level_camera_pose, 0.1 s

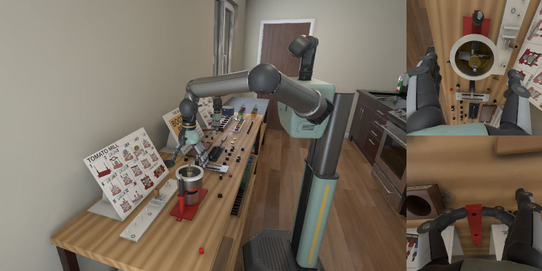R 117 629 1768, 0 100 0, -33 0 -94, 22, tips 0 -21 128, 23 81 144, 0 19 129, -23 85 142. L -58 451 867, 0 100 -2, -95 0 32, 126, tips 0 76 145, 23 -74 147, 0 -74 147, -23 -74 147. Base. Camera 676, 0 36 93, 100 -1 0
R529657692500600500467500406022t500500500i500500500m500500500r500500500 L486613467500600498405500532126t500500500i500500500m500500500r500500500 B500500500

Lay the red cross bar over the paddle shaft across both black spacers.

R535657688500600499467499406008t500511494m500482490r500504498
